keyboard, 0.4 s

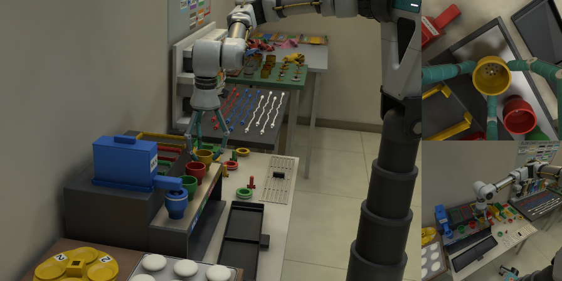R -2 557 1265, 0 100 -1, 29 0 -96, 47, tips 0 -30 198, 26 16 199, -26 15 199. Base. Camera 742, 1 37 93, 100 -3 0

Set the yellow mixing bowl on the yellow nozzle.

> d1 f2 w1 z2 thumb 0 -18 4 index 25 15 8 middle -24 14 8
